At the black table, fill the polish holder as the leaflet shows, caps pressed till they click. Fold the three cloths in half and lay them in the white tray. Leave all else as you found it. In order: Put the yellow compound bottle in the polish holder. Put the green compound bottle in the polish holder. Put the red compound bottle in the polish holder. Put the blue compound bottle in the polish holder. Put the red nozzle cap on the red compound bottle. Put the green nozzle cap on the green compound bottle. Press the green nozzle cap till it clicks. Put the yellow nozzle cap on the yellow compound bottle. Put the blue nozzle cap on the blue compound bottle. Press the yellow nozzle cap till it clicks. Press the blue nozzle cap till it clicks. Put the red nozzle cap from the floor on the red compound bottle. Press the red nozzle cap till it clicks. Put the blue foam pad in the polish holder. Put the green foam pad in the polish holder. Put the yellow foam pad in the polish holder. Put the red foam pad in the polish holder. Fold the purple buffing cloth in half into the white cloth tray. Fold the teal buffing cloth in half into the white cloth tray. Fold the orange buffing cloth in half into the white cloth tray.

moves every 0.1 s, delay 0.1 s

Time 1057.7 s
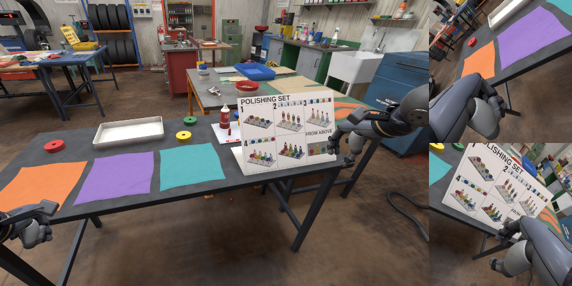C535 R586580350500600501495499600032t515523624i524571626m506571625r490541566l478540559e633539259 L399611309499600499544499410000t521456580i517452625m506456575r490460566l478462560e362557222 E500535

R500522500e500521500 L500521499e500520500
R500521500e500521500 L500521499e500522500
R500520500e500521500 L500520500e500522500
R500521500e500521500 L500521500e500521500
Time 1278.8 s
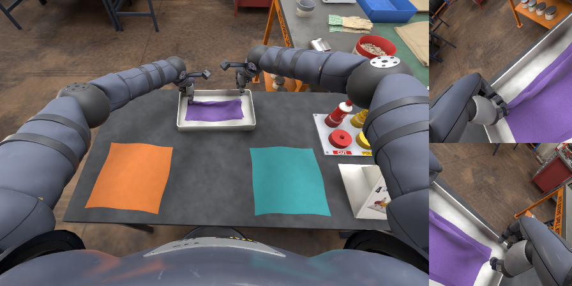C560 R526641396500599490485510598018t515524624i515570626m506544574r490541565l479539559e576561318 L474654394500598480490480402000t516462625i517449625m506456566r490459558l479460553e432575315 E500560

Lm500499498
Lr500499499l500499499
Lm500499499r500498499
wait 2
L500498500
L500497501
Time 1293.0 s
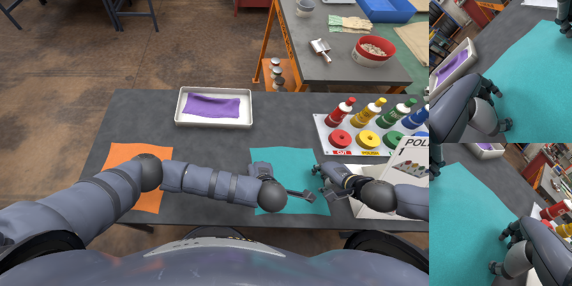C560 R591659304500600500488500599028t514517625i515577625m506544574r490541565l479539559e639553246 L541659304500600500488500401027t515482624i515423625m506457574r490460566l479461560e457609292 E500560

Rt501513500i500487500 Lt500488500i500513500
Rt501508499i500494499 Lt501493499i501505499
Rt502522495i502484495m500500497r500500498l500500498 L499504503t502483496i502513496m500500498r500500498l500500498
Rt504532490i504475491r500500497 Lt503475493i503519494m500500497r500500497l501500497
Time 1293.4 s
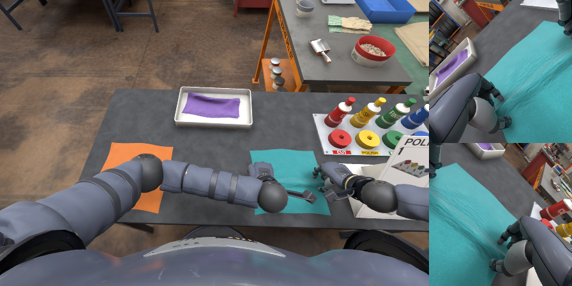C560 R591659304500600500488500599018t514521625i515566626m506544574r490541565l479539559e639553246 L541659304500600500488500401018t514478625i515433626m506457574r490460566l478461560e457609293 E500560

Rt504535488i504476490m500500497r500500497l501500497 Lt503476493i503519494m500500497r500500497
R500501502t500494502i499509504m500500502r500500502l500500502 L500502502m500500497r500500497l501499497
R500501500t501505499i500500501m500500501r500500501l500500501 L500502500i501508497m500500497r500500497
Rt502515495i502489496m500500498r500501498l500501498 L500503500t501488496i501509497m500500497r500500497l500500498
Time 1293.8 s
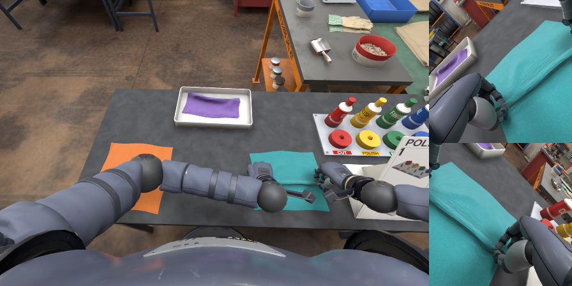C560 R591659304500600500488500599000t515537622i517552622m506544572r490540563l479539557e639553245 L540660303500600500488500401000t516462622i518447622m506457571r490460563l479460556e457609292 E500560

R500502500t502516494i503485493r500500497l501501497 L500504500t501488496m500500497r500500497l500500498
Rt501509497i501491497m500500497r500500497 Li501509497m500500497l500500498
R500503501t500505499i500495499m500500497r500500497l501501498 Lt500491498i500506498m500500497r500499497l500499498
Rt500502500i499498500m500500497l500500498 Lt500495499i499503499m500500497l500499498
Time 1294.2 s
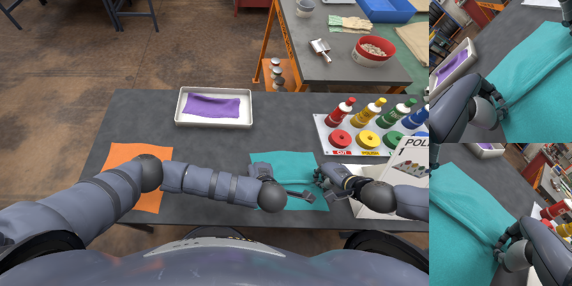C560 R591660304500600500488500599000t516539622i518554623m506544570r490541561l479540556e639554246 L541660304500600500488500401000t516462622i518447622m506456567r490460559l479460554e457609292 E500560

Rt500501500i500499500m500500497r500501497l500500498 Lt500498500i499500500
Rt500500501i500501501m500500497l500500498 Lt500500501i499499501m500499498r499499499
Rt500498501i499502501m500500499r500501500l500501499 Lt500502501i499498501m500499500r499498500
Rm500500501r500500502l500500501 Lt500503501i499497501m500500502r500499502l500501502
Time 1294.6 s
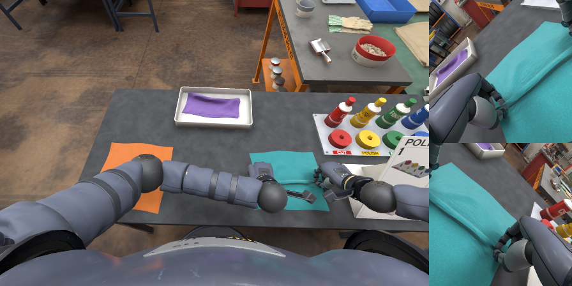C560 R591660304500600500488500599000t515539622i517553624m506544566r490542558l479540553e639554247 L541660304501600500488500401000t515461622i517446623m506456564r490459557l478459552e457609292 E500560

Rm500500503l500500502 Li499497501m500500504r500500503
Rt500497501i499503501m500500503r500499503l500499503 Lt500504501m500501504r500501504l501501503
R501503500m500500503 L499504501i499496502m500500504l501501503
Rm500500503r500499503l501499502 Lm500500503r500501503
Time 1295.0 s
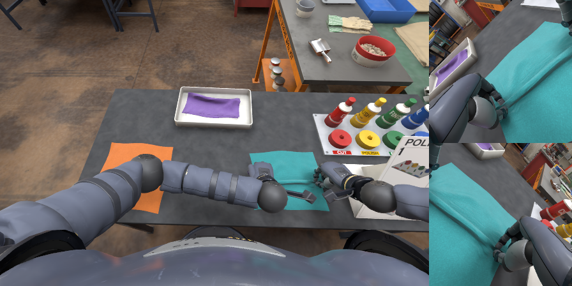C560 R591660304500600500488500599000t515538623i517554624m506544568r490541560l478540555e639554246 L541660304501600500488500401000t515461622i516445623m507456567r490459560l478460554e457609292 E500560

Lt500504502m500500503l500500502
Ri499504501m500500502l500500502 Lr500500502
Rr499500501l500500501 Lm500500502l500500501
Rt500496501l500500501 Lt500503501i499496501r500500501l500500501
Rm500500501r500500501
Lr500500501
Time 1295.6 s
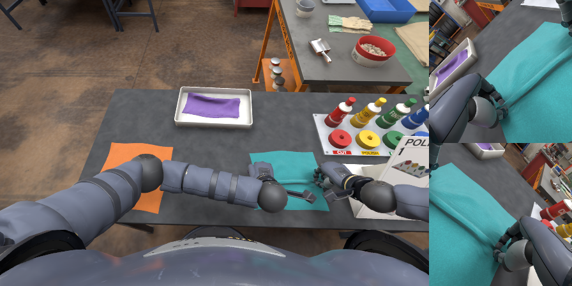C560 R591659304500600500488500599000t515538623i516554624m506544572r490540564l479539558e639554246 L541659304501600500488500401000t515462623i516445624m507456572r490459564l478460558e457609292 E500560

Lm500500501l501500501
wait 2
Rt500502500i500498500 Lt500497499i500503499
Rt502511497i502489496m500500498r500500498l500500499 L499504501t501488496i502511496m500500498r500500498l500500498
Rt503521492i504480491m500500497r500500497l501500497 L499503501t503479491i504520491m500500497r500500497
Rt503524490i504478489m500500497 Lt503477489i504522489m500500497l501500497
Rm500500497r500500497l501501498 Lm500500497r500500497
Ri505477488m500500497r500500497l500501498 Lt503477489m500500497r500500497l501499498
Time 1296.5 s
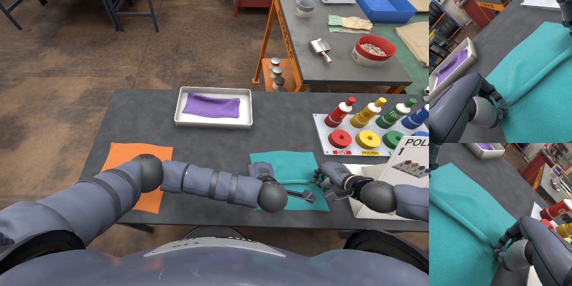C560 R591659304500600500488500599000t515539623i517553624m506544570r490540562l479539556e639554246 L541659304500600500488500401000t515461623i517446624m507456570r490459562l479460556e457609292 E500560

R501502500t503524489m500500497l500500498 Li504522489m500500497l500500498
Rm500500497r500501497l500500498 Lm500500497r500499497l500500498
Rm500500497l500501498 L499504501m500500497l500500498
R501503501m500500497 Lm500500497r500499498l500499498
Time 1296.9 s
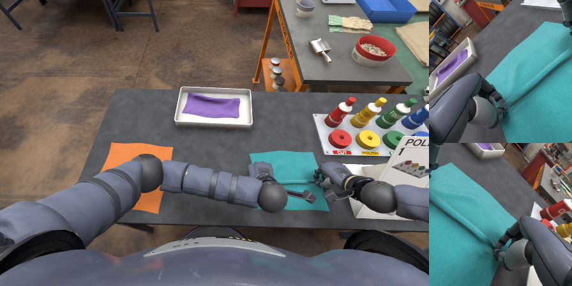C560 R591659304500600500488500599000t515540623i517553624m506544566r490540559l479540553e639553246 L541659304500600500488500401000t515461623i517446624m507456566r490459559l479460554e457609292 E500560

Rm500501498r499501499l500501499 Lr500499498
Rm500501498r499501499l500501499 Lm500499498l500499499
Lr499499499l500499499
Rr500501499 Lr499499499
hold
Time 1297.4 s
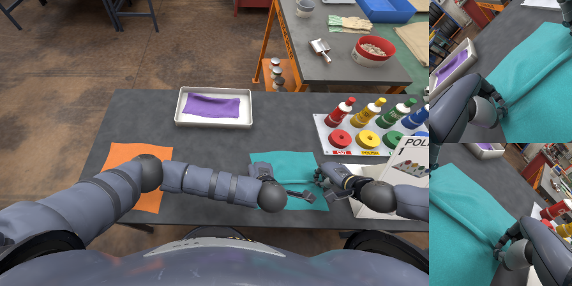C560 R591659304500600500488500599000t515540623i517553624m507545563r490542556l478542551e639553246 L541659304501600500488501401000t515461623i517446624m507455563r490457556l478458551e457609292 E500560

R501502500 L499503501
R501501500 L499502501e499504496
R501499501 L499500501e499506493
R501496501 L499497500e498506493
R500494500 L499494500t503476489e499505494
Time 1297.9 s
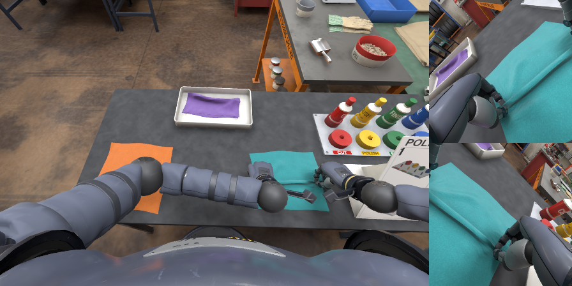C560 R591659304500600500488500599000t515540623i517554624m507545563r490543556l478542551e639553245 L540659304500600500488500401000t515461623i517446624m507455563r490457556l478458551e457611290 E500560

R499492499 L500492500e500504495
R499492500 L500492500e500504495
R500492500 L500492500e500504495
R500493500 L500493500e500503496
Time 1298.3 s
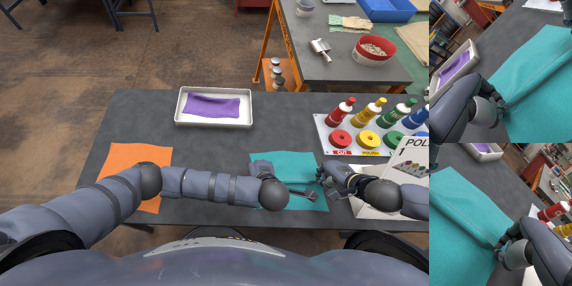C560 R591656304500600500488500599000t515540623i517554624m507545563r490543556l478542551e639552243 L540656304500600500488500401000t515461623i517446624m507455563r490457556l478458551e457612288 E500560

R500493500 L500493500
R500494500 L500494500
R500495500 L499496500
L500498500
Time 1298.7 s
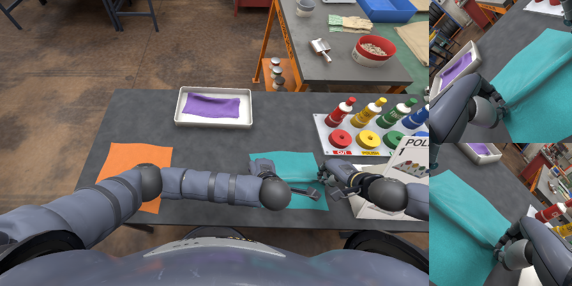C560 R591653304500600500488500599000t515540623i517554624m507545563r490543556l478542551e639551240 L540653304500600500488500401000t515461623i517446624m507455563r490457556l478458551e457613287 E500560

L500499500
R500500500
hold
hold
R499496500 L499497500
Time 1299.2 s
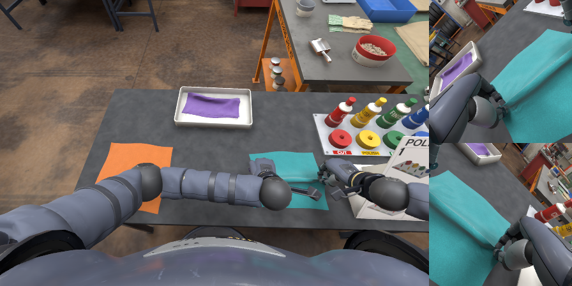C560 R591652304500600500488500599000t515540623i517554624m507545563r490543556l478542551e639551239 L540653304500600500488500401000t515461623i517446624m507455563r490457556l478458551e457613287 E500560

R499492501 L499492500
R499488501 L498487501
R498485501 L498484502
R497481502 L497482503
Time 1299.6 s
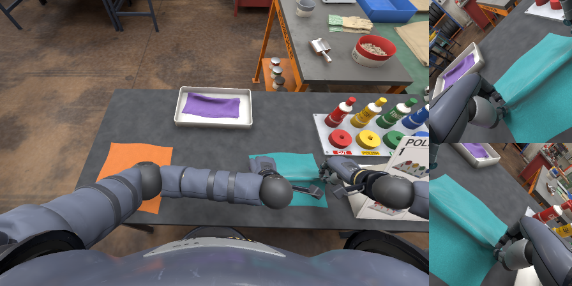C560 R591649304500600500488500599000t515540623i517554624m507545563r490543556l478542551e639550237 L540649304500600500488500401000t515461623i517446624m507455563r490457556l478458551e457612288 E500560

R496480504 L496480503
R495480506 L494480505
R493481507 L492481507e496492510
R491483509 L491482509e494487516
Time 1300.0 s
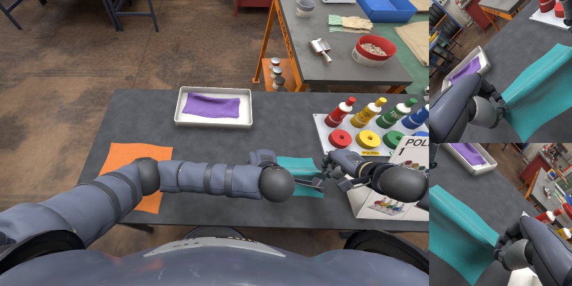C560 R589640306500600500488500599000t515540623i517554624m507545563r490543556l478542551e639548233 L538640306500600500488500401000t515461623i517446624m507455563r490457556l478458551e456611290 E500560

R490484510 L490484511e492483520
R489485511 L489485512e490482520
R488485512 L488485511e489482519
R488486512 L487486511e488486514
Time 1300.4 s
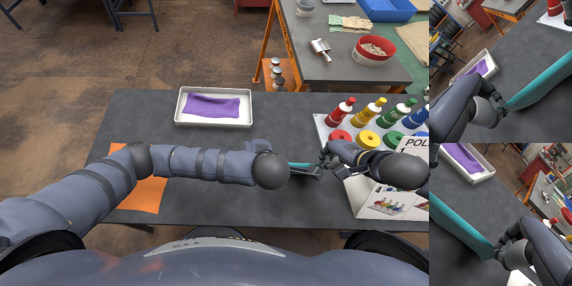C560 R584633310500600500488500599000t515540623i517554624m507545563r490543556l478542551e639549234 L533633310500600500488500401000t515461623i517446624m507455563r490457556l478458551e453604298 E500560

R488486511 L487487512e488490509
R487487511 L487487512
R486488511 L486488512
R485490512 L484490511
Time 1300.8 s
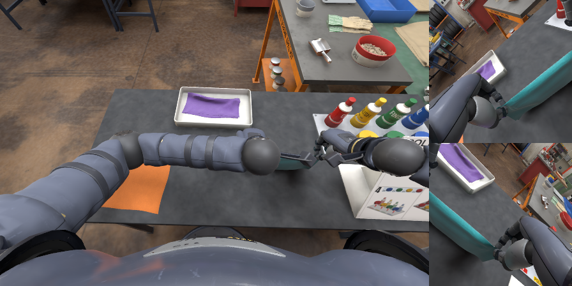C560 R579628315500600500488500599000t515540623i517554624m507545563r490543556l478542551e639550240 L528627315500600500488500401000t515461623i517446624m507455563r490457556l478458551e448599303 E500560

R484491511 L483491512
R483493511 L482494511
R482495510 L481495511
R481497510 L481497510500501500500
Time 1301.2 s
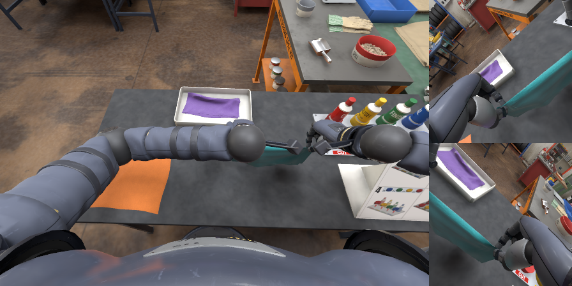C560 R572624320500600500488500599000t515540623i517554624m507545563r490543556l478542551e638551249 L520624320500600500488500401000t515461623i517446624m507455563r490457556l478458551e441598304 E500560

R481498509500501500500 L481499510
R481499509 L480500510e477495501
R480500509 L480500509
R480500509 L480500509500501500500
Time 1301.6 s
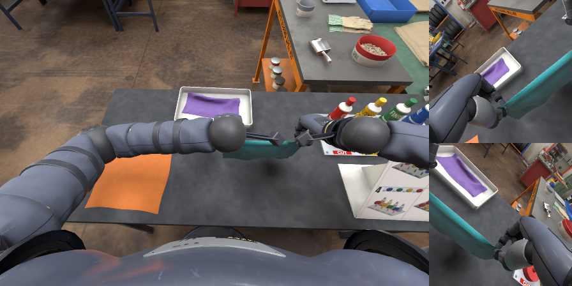C560 R563623324500600500489500599000t515540623i517554624m507545563r490543556l478542551e636553261 L512623325500600500487500401000t515461623i517446624m507455563r490457556l478458551e431596304 E500560

R480500508500501500500 L480500509
R480499508 L480500510
R480499508 L480500510
R481500508 L480500509500501500500
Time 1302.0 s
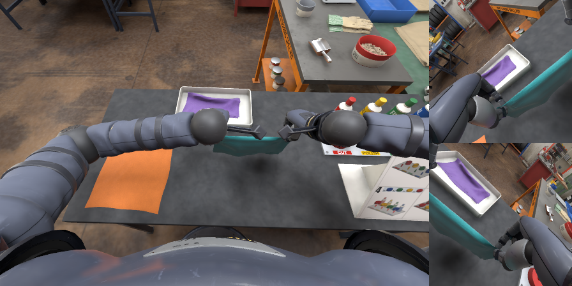C560 R555623328500600500490500599000t515540623i517554624m507545563r490543556l478542551e631555273 L504623329500600500486500401000t515461623i517446624m507455563r490457556l478458551e422594303 E500560

R481500509500501500500 L480500509
R480500509 L480500509
R480500508 L480500509e479492496
R481500508501501500500 L480500510500501500500
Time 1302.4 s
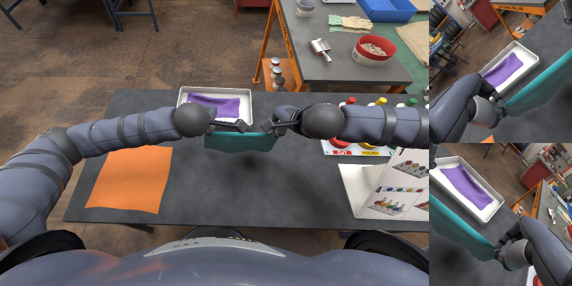C560 R546623331500600500491500600000t515540623i517554624m507545563r490543556l478542551e626557283 L495623333500600500485500401000t515461623i517446624m507455563r490457556l478458551e413593300 E500560

R480500508 L480499510
R480500508 L480499509e483499489
R480499509 L480500509e484500489
R481499509500501500500 L480500509
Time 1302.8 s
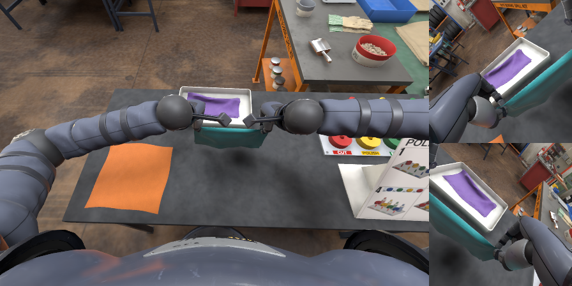C560 R537623335500600500492500600000t515540623i517554624m507545563r490543556l478542551e619560292 L486623337500600500484500401000t515461623i517446624m507455563r490457556l478458551e405590297 E500560

R481500508 L480500509500501500500
R481500508 L480500510
R481500508 L480500510
R482500508 L482500508
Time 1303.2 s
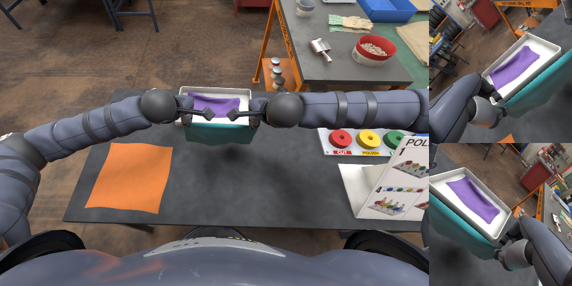C560 R529623339500600500492500600000t515540623i517554624m507545563r490543556l478542551e611561299 L478623341500600500483500401000t515461623i517446624m507455563r490457556l478458551e397588293 E500560

R484500507500501500500e485498513 L484500507
R488500505e488497510 L487500506500501500500
R492499504e492500506 L491500504
R496500501 L496500502
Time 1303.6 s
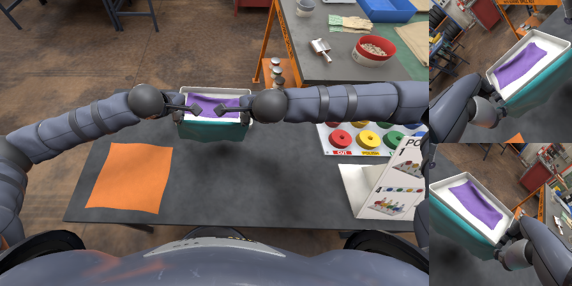C560 R523623341500600500493500600000t515540623i517554624m507545563r490543556l478542551e605561305 L471623344500600500483500402000t515461623i517446624m507455563r490457556l478458551e392586290 E500560

R499500500 L499499501
hold
hold
hold
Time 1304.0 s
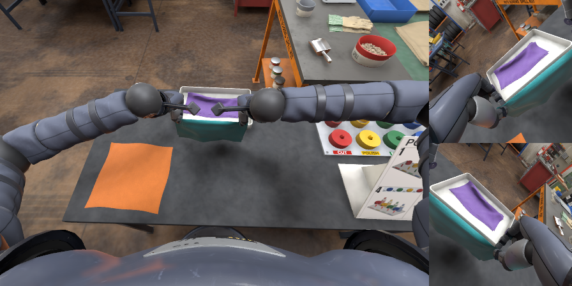C560 R522623342500600500493500600000t515540623i517554624m507545563r490543556l478542551e603562305 L471623344500600500482500402000t515461623i517446624m507455563r490457556l478458551e391585290 E500560

hold
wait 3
R501501503 L500501502
R501502506 L500502505
R500503508 L500503508
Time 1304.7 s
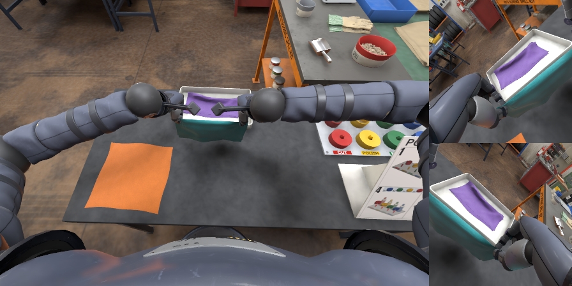C560 R522623342500600500493500600000t515540623i517554624m507545563r490543556l478542551e603562305 L471623345500600500483500402000t515461623i517446624m507455563r490457556l478458551e391585290 E500560

R500504510 L500504511
R501505513 L501505513
R501505514 L501505514
R501505514 L500505514
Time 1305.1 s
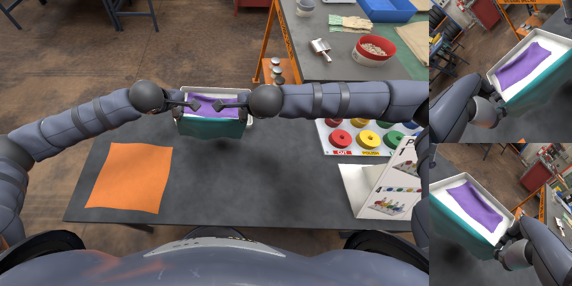C560 R522625347500600500493500600000t515540623i517554624m507545563r490543556l478542551e603562306 L471625349500600500482500402000t515461623i517446624m507455563r490457556l478458551e393586291 E500560

R501505514 L500505514
R500506514 L501505515
R501506514 L501506515
R501506514e496498503 L500506514
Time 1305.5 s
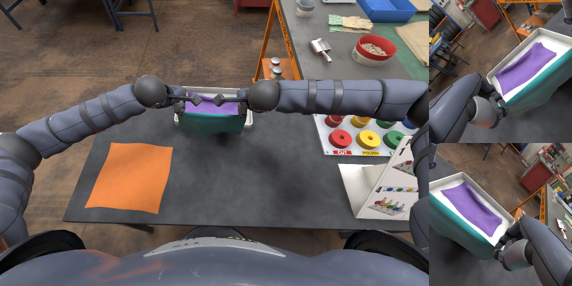C560 R522627353500600500493500600000t515540623i517554624m507545563r490543556l478542551e601563306 L471627355500600500482500402000t515461623i517446624m507455563r490457556l478458551e395586293 E500560

R501506514499500500500 L500506514
R501506514 L500506514500500500500
R501507514 L500506514499500501500
R501507514 L501506514e506497507
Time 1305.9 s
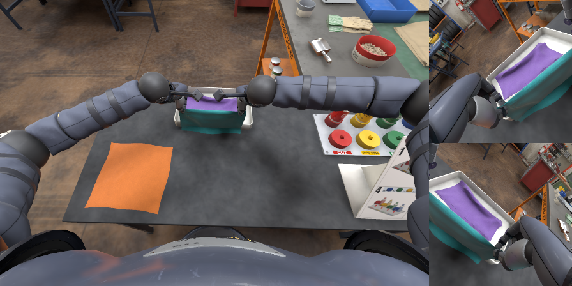C560 R523630359500600499493501600000t515540623i517554624m507545563r490543556l478542551e599563308 L471630362500600500482500402000t515461623i517446624m507455563r490457556l478458551e398587294 E500560

R501507513499500501500 L501507514499500500500
R501507513 L500507513
R500506514499500500500 L500506513
R500506514 L500506513499500500500
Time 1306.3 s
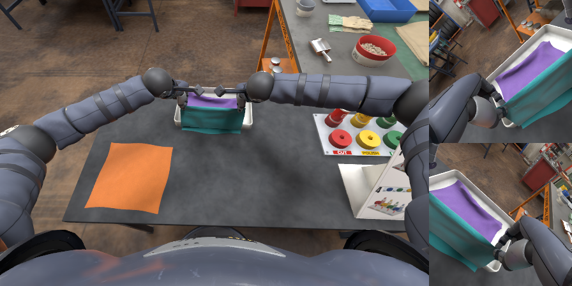C560 R523633365499600498493502600000t515540623i517554624m507545563r490543556l478542551e597565309 L472633368500600498483498402000t515461623i517446624m507455563r490457556l478458551e401586297 E500560

R500507514499500500500 L500507514
R501507513 L501507514499500500500
R502507513 L501508513
R501507513499500500500 L500507513499500500500
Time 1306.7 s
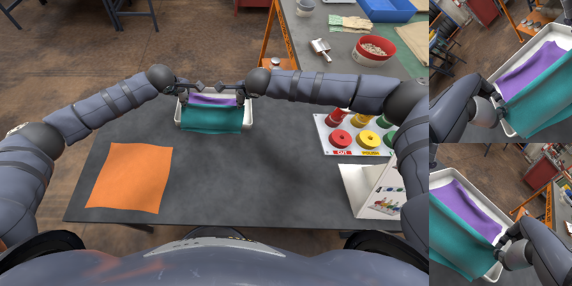C560 R523636371500600496493504600000t515540623i517554624m507545563r490543556l478542551e594566310 L472636374500600496483496402000t515461623i517446624m507455563r490457556l478458551e405587300 E500560

R500507514 L500507513
R500507514499500500500 L500507514499500500500
R501508513499500500500e491500504 L500507514
R501507514499500500500 L500507514499500500500
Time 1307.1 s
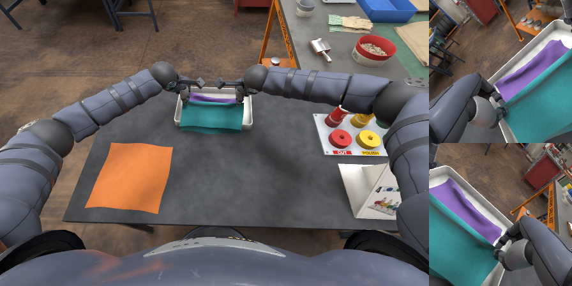C560 R523639377500600494493506600000t515540623i517554624m507545563r490543556l478542551e590568312 L472640379500600494482494402000t515461623i517446624m507455563r490457556l478458551e409587302 E500560

R501507514499500500500 L501507514499500500500
R501508513 L500507513
R500507513499500500500 L500507513499500500500
R500506514 L499507514
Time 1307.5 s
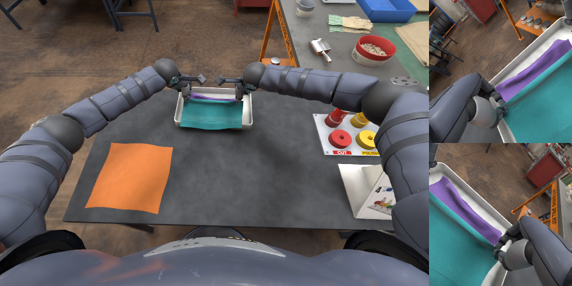C560 R523643383500600493493507599000t515540623i517554624m507545563r490543556l478542551e586569313 L472643385500600493482493402000t515461623i517446624m507455563r490457556l478458551e414587304 E500560

R501507514499501500500 L500507514499500500500
R501508513499501501500 L500507513499500500500
R501508513498500500500 L500507513499500500500
R501507514 L501507514499500500500
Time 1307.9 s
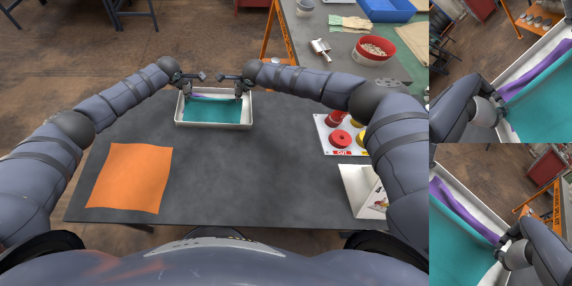C560 R523646389499600491494509599000t515540623i517554624m507545563r490543556l478542551e580571314 L472646391500600491482491402000t515461623i517446624m507455563r490457556l478458551e420587307 E500560

R500506514499500500500 L500507514499500501500
R500507512 L500507513499500500500
R500506511 L500506511499500500500
R500505508499500500500 L500504508
